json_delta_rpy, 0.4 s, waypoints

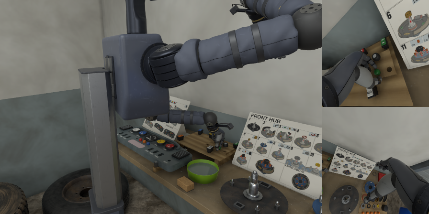R 490 -166 1438, 0 0 -100, 100 0 0, 96, tips 15 -12 123, 21 106 124, 4 106 125, -13 107 122, -28 104 102. L 554 155 921, 0 0 -100, -87 -50 0, 16, tips 15 -25 124, 15 -68 125, 6 -44 74, -10 -40 66, -21 -39 60. Base. Camera -215 -794 1492, 39 88 -27, 91 -41 -3

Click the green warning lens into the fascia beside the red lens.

{"right": {"position": {"x": -0.3, "y": 0.4, "z": 0.2}}, "left": {"position": {"x": -0.4, "y": -0.2, "z": -0.4}, "rotation": {"roll": -0.1, "pitch": 0.0, "yaw": 0.0}, "grip": 0.09, "thumb": {"thumb_x": 1.0, "thumb_y": -6.0, "thumb_z": 0.0}, "index": {"index_x": 0.0, "index_y": 2.9, "index_z": 0.0}, "middle": {"middle_x": -0.1, "middle_y": 0.0, "middle_z": -0.7}, "ring": {"ring_x": 0.0, "ring_y": 0.1, "ring_z": 0.0}, "little": {"little_x": 0.2, "little_y": 0.0, "little_z": 0.1}}, "base": {"forward": 0.0, "left": 0.1, "turn_left": 0.0}}
